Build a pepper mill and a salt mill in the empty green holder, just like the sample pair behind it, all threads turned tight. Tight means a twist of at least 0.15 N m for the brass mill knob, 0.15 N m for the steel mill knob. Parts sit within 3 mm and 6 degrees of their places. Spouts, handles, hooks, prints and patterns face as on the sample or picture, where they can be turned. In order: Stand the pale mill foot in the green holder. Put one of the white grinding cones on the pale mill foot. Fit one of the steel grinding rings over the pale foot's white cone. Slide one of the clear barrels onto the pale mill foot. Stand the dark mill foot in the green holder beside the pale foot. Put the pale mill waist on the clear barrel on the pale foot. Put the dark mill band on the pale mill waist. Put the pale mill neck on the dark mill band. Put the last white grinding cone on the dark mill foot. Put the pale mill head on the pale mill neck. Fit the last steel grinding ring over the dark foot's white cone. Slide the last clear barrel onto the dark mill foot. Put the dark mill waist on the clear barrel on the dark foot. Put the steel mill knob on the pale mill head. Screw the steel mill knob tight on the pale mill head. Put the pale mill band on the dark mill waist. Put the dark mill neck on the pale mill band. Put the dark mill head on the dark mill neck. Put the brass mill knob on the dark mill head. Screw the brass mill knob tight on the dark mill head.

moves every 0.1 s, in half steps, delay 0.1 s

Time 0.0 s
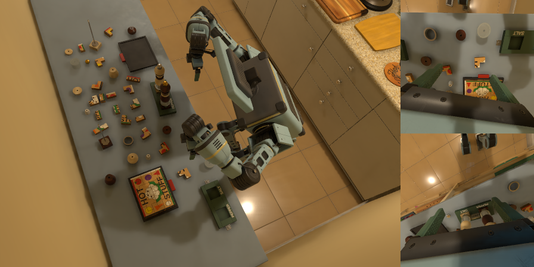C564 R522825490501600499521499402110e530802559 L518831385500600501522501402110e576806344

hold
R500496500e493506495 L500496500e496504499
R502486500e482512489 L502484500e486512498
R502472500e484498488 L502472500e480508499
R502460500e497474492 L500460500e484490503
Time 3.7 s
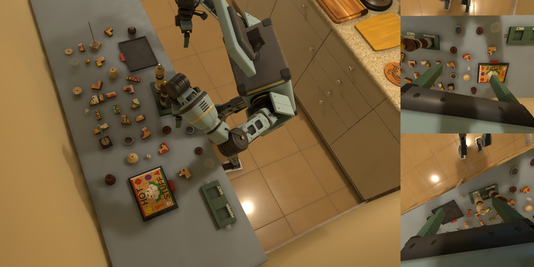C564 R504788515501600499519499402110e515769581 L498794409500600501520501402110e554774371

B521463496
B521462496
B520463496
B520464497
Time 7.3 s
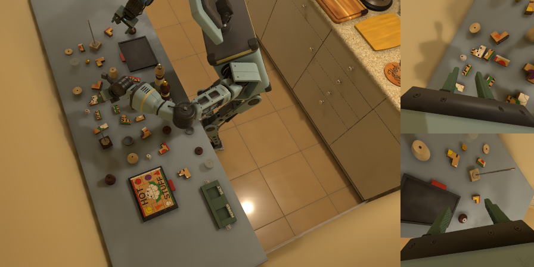C564 R416833559452586518429449548078e480782616 L405848449438578512558535574038e509804412

R436548504467564532500 L435556501551448514500e476548526
R434548505465560534500 L439550500549454512500
R434548505461560535500 L451538500538466510500
R434550505459558535500 L468526501525478506500
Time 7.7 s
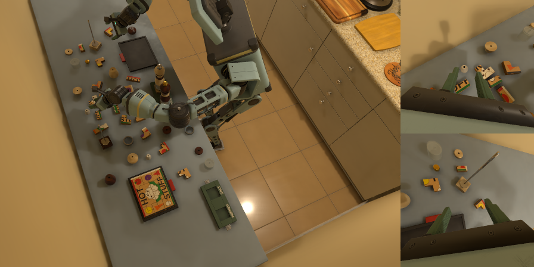C564 R402844560442578523474455586078e475791612 L392859449428567514527509596038e504814417

R436546503459556537500 L482512499513488504500
R438546502458554537500 L490506500509492503500
R443542501461546533500e490542475 L494506499506494501500
R452536504466538528500e491528473 L494506499504496501500
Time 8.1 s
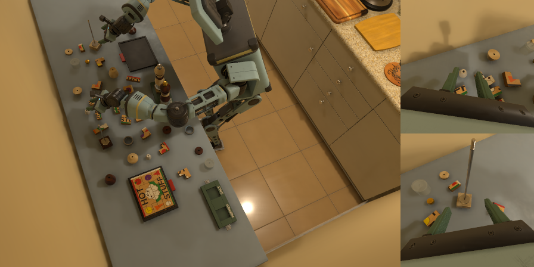C564 R388854561432569526520483596078e472802606 L389861449425565514520501598038e503817419

R470522503477524518500
R486508500489510510500
R494506501495506505500
R494504499495506505500
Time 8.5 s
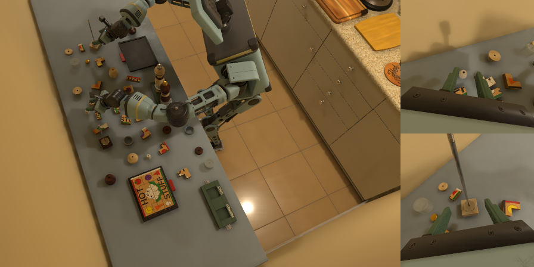C564 R384858562429565527533496594078e471805603 L389861449425564514519501598038e503817420

R494504499495504505500
R494504501496504503500
L500500500
hold
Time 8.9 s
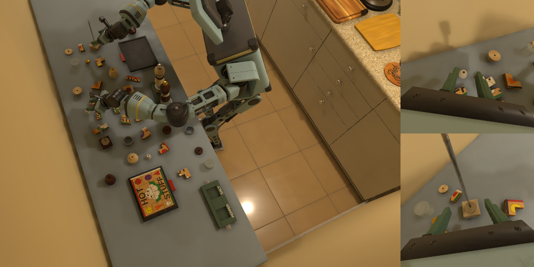C564 R383858562429564528536499593078e471806602 L389862449425564514519501598038e503817420

hold
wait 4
R491520506498500500500 L493520497502498500500
R482544511 L485538496
R474564512 L479546497
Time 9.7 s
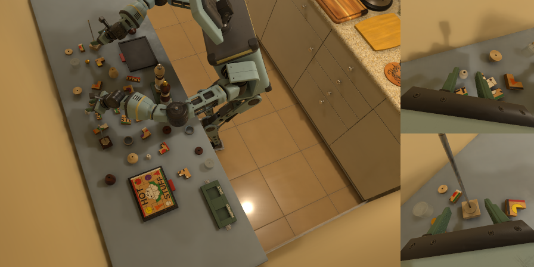C564 R381863563429565527536500593078e471809602 L387866448425564514518500598038e502820422

R469566511500500502500 L476538500
R479556508 L480534501
R488538504500500500470 L482530503
R496518501 L487528504
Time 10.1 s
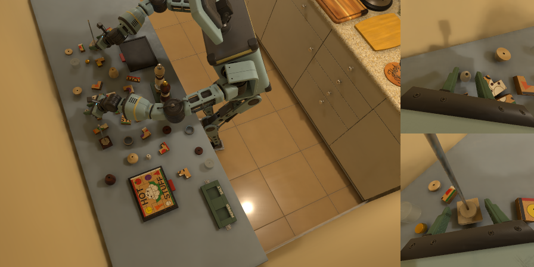C564 R376875565429564528536500593072e471816597 L383874448425564514518500598038e499824430

L490528502
L496518501
hold
hold
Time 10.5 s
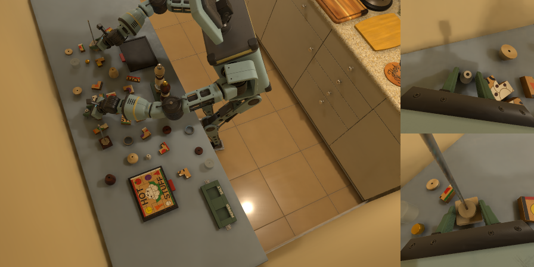C564 R376876565429565528536500593054e471817597 L382878449425564514518500598038e498827433

L500498498500500500483
hold
L500500500
hold
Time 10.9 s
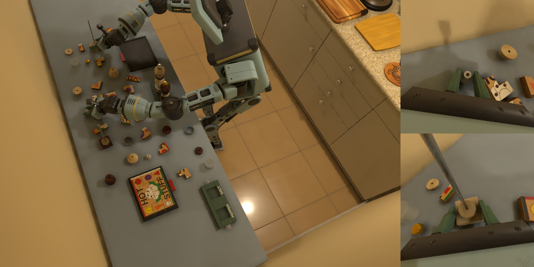C564 R376876565429565528536500593054e471817597 L382877449425564514518500598027e498827433

hold
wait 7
R502476498500498502500 L502476500
R505452493500496502500 L506450501
R515434477500486500500e502454526 L525428504
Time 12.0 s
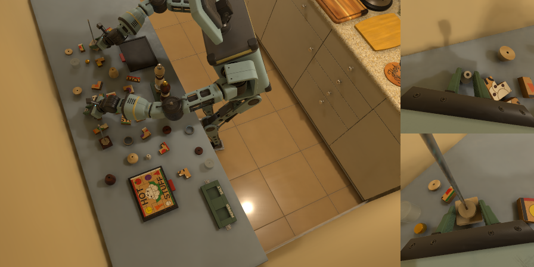C564 R376871564428564527535500594054e471814599 L382872449425564514518500598027e499824431

R527430457500476498500 L548422508
R537422441500468500500 L562410508
R543416430500462500500 L568404509
R545412428500460500500 L571402511e541442441
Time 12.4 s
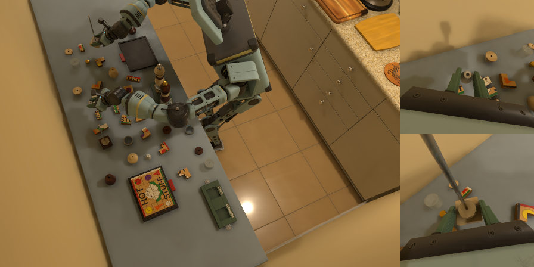C564 R384854552424564509512500599054e472803606 L394853450424564514518500598027e507813414

R545414428500462500500 L569404511e537440453
R545414426500462500500 L567404511e540448459
R545414428502460500500 L567404511
R547414427502460500500 L567404511
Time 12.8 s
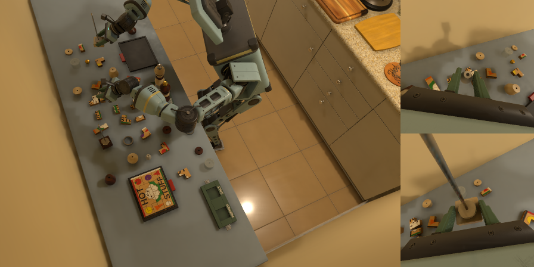C564 R393835536424564487482500598054e474793609 L409832453424564514518500598027e515801405

R549414427500460498500e510456498 L563408512e518476485
R547416429500462498500e509458490 L550428510e522464484
R540424437500466500500e509464490 L535452504
R529446455500474500500 L519470503
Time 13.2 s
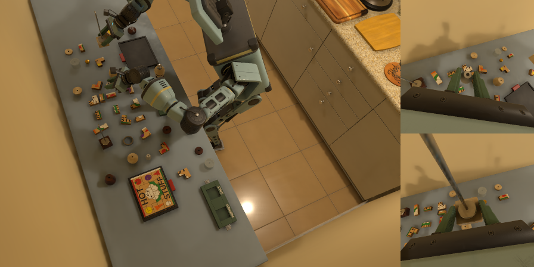C564 R403817521431564466455500589054e476785607 L420816455424564514518499598027e521794401

R519462470500482500500 L509484503500500498500
R511480482500490500500
R507488491
R503494495498498500500
